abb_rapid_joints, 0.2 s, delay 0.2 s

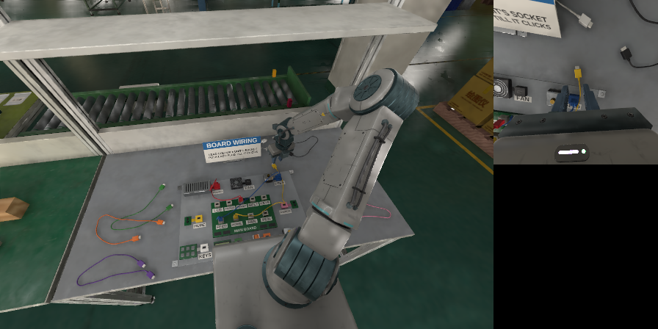R joints 44 50 40 112 123 -31 19, 546 -100 88, 12 3 -99, 25 -97 0, 27. Torso joints 598. Base. Camera -3 137 802, 60 -10 -79, -16 -99 0
MoveAbsJ [44.3,50.2,40.3,111.9,123.4,-31.5,18.8], vmax, fine, tool0;
g_MoveTo 27.4;
Set_torso [598.2];
Set_base [0.0,0.0,0.0];

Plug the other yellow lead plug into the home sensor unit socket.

MoveAbsJ [41.4,50.9,30.8,115.5,110.4,-13.5,26.4], vmax, fine, tool0;
